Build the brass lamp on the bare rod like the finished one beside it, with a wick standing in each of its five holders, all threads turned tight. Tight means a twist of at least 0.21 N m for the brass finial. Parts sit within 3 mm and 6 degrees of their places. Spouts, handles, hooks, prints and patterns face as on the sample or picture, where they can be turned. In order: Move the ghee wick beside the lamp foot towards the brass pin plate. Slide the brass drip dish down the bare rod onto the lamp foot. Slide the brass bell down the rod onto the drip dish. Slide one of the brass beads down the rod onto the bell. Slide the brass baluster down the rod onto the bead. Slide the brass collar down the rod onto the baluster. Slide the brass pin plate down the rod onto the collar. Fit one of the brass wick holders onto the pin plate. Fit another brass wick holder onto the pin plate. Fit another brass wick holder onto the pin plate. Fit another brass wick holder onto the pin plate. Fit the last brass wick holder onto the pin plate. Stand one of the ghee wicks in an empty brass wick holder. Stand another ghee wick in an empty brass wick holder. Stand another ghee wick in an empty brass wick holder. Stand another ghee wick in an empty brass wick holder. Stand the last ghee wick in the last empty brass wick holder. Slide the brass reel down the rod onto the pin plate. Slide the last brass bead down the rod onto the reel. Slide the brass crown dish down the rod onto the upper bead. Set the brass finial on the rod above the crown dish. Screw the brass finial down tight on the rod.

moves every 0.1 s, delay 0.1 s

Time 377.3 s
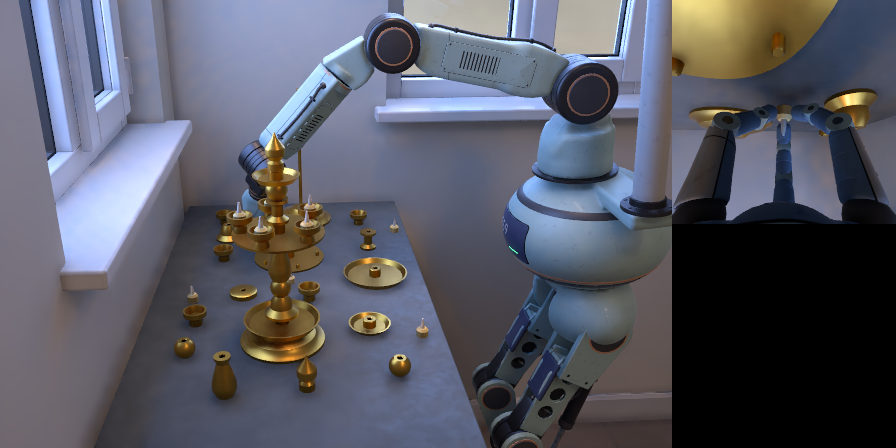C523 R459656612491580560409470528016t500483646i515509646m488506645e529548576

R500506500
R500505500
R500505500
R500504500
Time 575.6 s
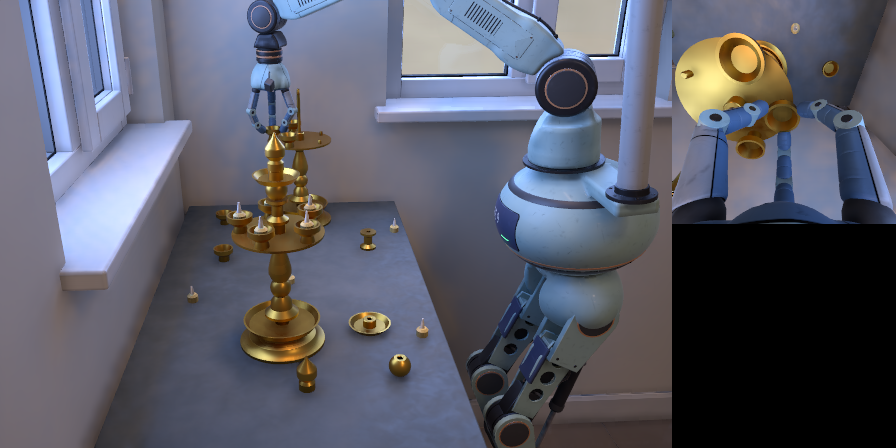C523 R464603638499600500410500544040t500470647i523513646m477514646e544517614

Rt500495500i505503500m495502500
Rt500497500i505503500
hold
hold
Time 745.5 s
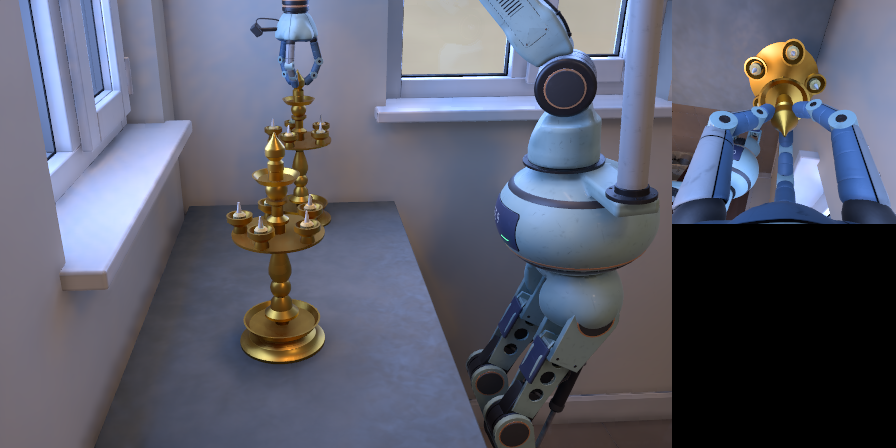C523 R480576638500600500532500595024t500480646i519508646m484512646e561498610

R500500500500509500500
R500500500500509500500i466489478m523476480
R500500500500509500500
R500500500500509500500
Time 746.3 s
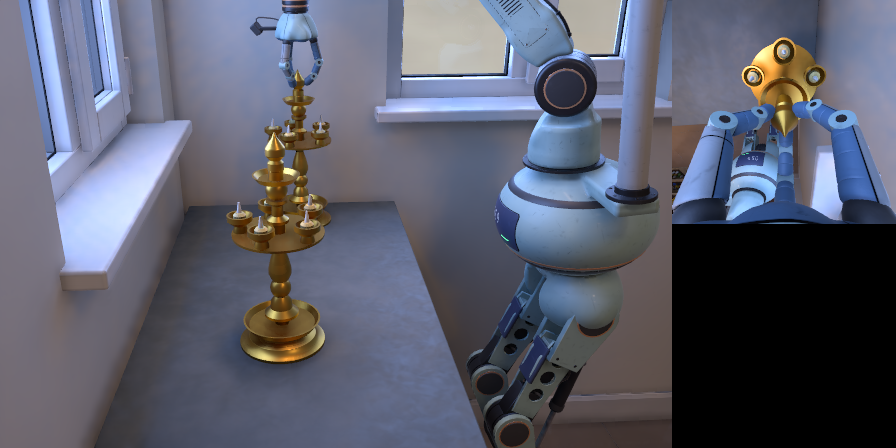C523 R480576638500600500555500584024t500480646i519508646m484512646e561498610

R501499500501509500500
R500500500500510500500
R500500500500500500500
hold
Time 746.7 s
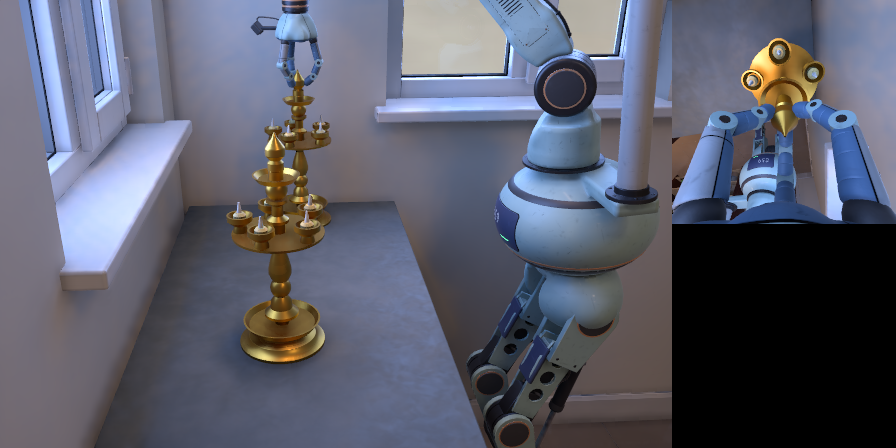C523 R480576638500600500564500577024t500480646i519508646m484512646e561498610

hold
Rt501525487m523474480
hold
Rt501523488i468488479m524477481
Rt500511496i485495494m511490494
Rt500499500i500501500m499500500
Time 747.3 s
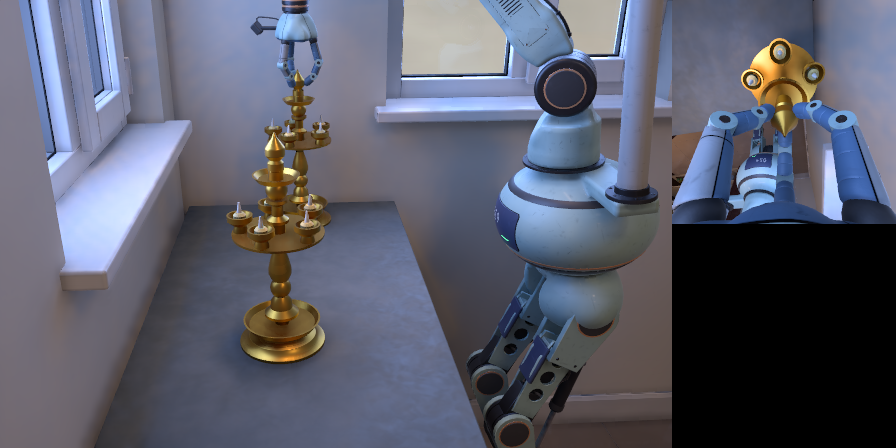C523 R480576638500600500560500580025t500480647i519509646m483512646e561498610

Rt500498500i502502500m498501500
Rt500496500i503503500m496501500
Rt500487500i510507500m488505500
Rt500483499i513509500m485507500
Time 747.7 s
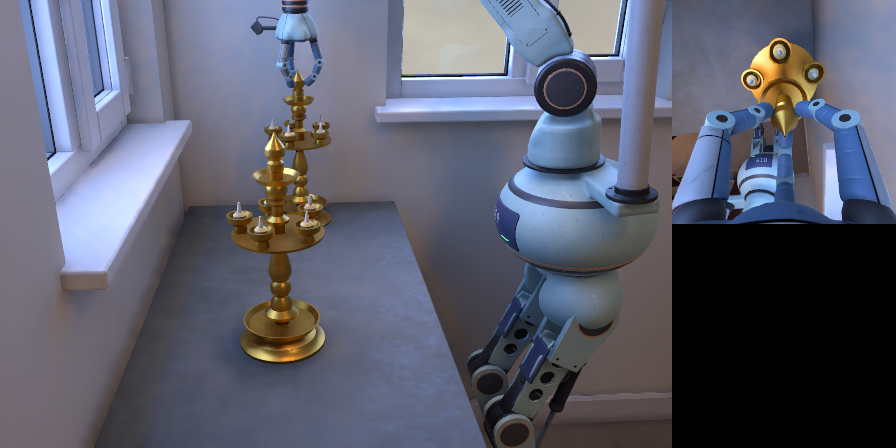C523 R480576638500600500561500580033t500476647i522511646m480513646e561498610

Rt500489499i509507500m489505500
Rt500496500i504503500
Ri501501500
hold
R500499500
R500498500
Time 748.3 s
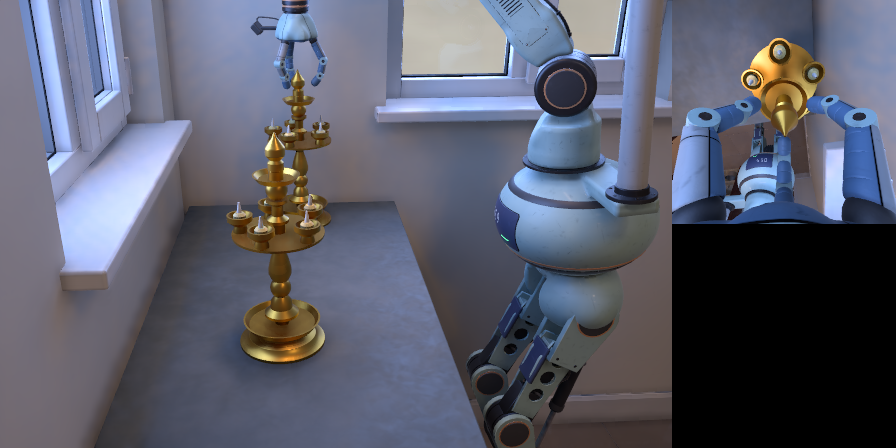C523 R480576638500600500561500579059t500462647i533519647m467519646e561498610

R500492500
R500485500
R500478501
R499472501
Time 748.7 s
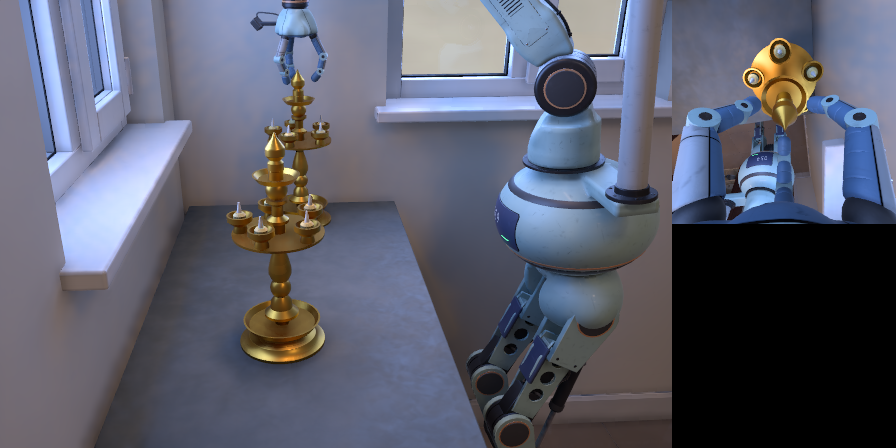C523 R480573638500600500561500580060t500462647i533519647m467519646e561498610

R495470503
R491470506
R488475508
R487481509
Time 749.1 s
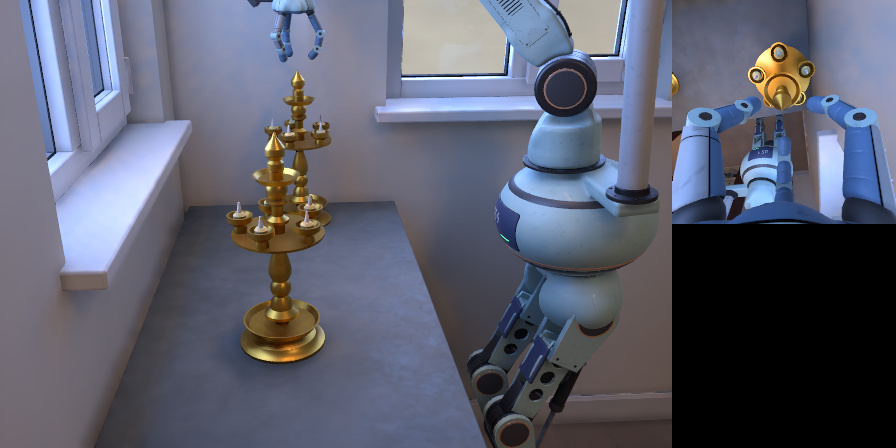C523 R478560639500600500560500580060t500462647i533519647m467519646e560499610

R491488507
R496494504
hold
R499500500
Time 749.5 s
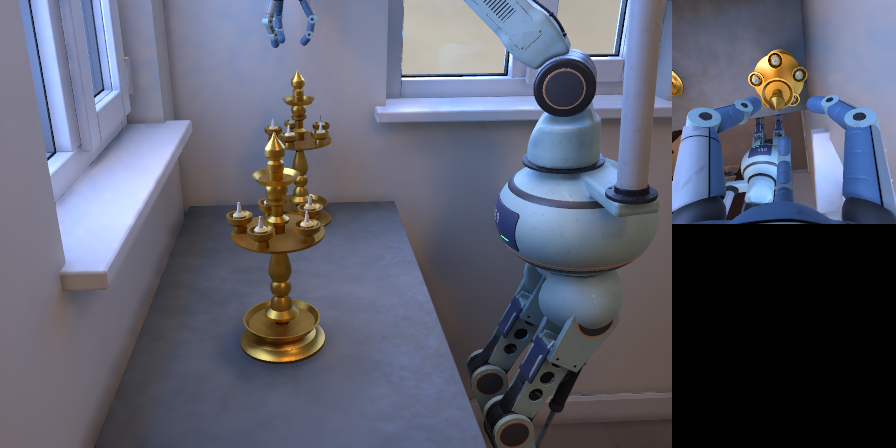C523 R474554642500600500560500580060t500462647i533519647m467519646e555504613

hold
hold
hold
hold
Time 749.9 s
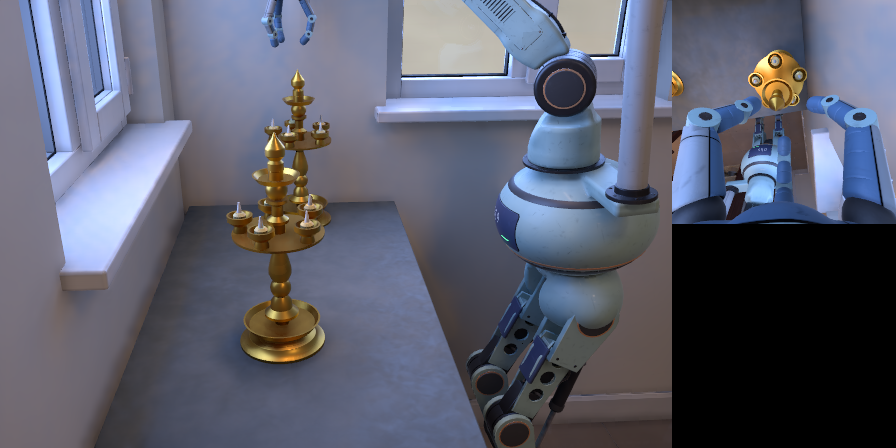C523 R474554642500600500560500580060t500462647i533519647m467519646e555504613

hold
hold
hold
hold
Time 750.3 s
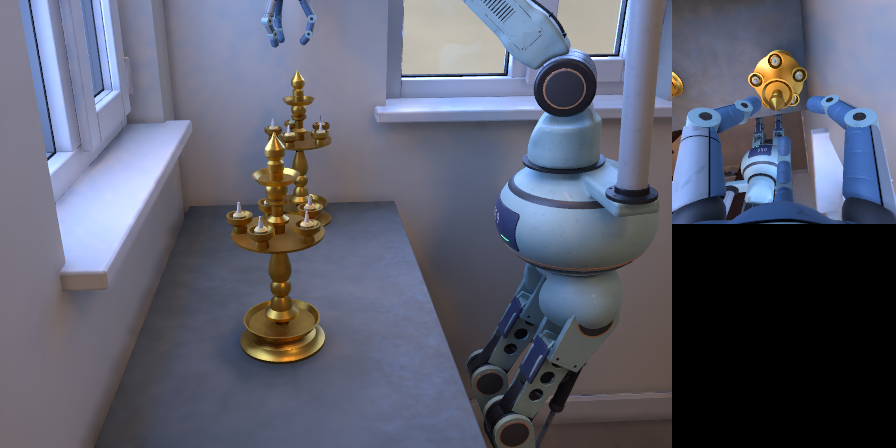C523 R474554642500600500560500580060t500462647i533519647m467519646e555504613

hold
hold
hold
hold
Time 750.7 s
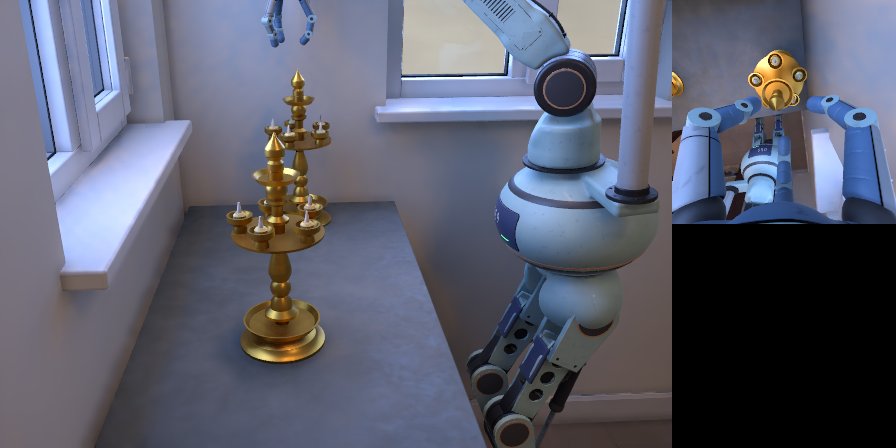C523 R474554642500600500560500580060t500462647i533519647m467519646e555504613

done
